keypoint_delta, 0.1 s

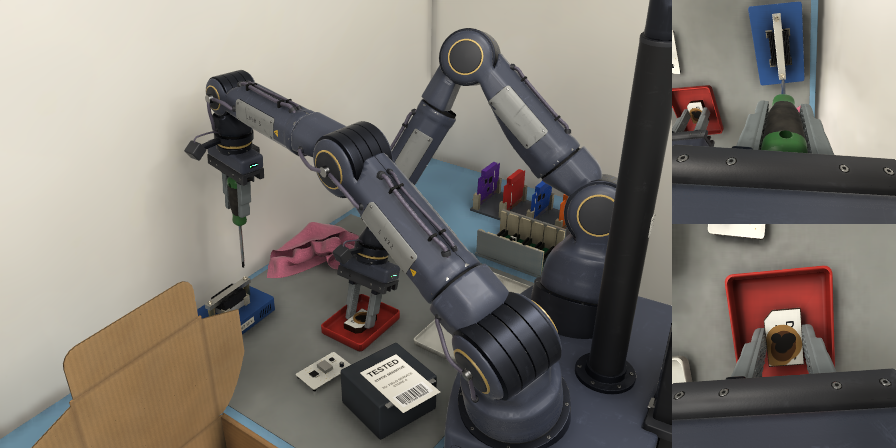R 4 918 1172, -20 95 -24, -78 0 63, 36. L -217 695 1235, -7 100 1, -66 -6 74, 31. Base. Camera 939, -2 52 86, 100 5 0

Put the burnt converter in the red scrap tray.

R500500500511499491489499508 L498500502521501471485497523 B500500500
